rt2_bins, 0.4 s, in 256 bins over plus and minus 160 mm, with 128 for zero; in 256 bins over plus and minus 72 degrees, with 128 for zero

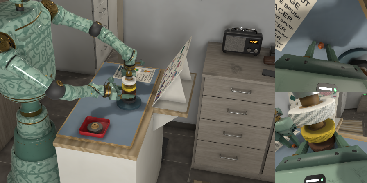R 549 138 83, 80 55 -25, 57 -82 2, 77. L 502 287 28, -1 1 -100, 57 -82 -2, 37. Base. Camera 1062 -1537 1245, -22 80 -55, 96 28 1

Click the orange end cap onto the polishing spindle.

0 128 128 128 128 128 128 99 128 128 127 128 128 127 255 128 128 128
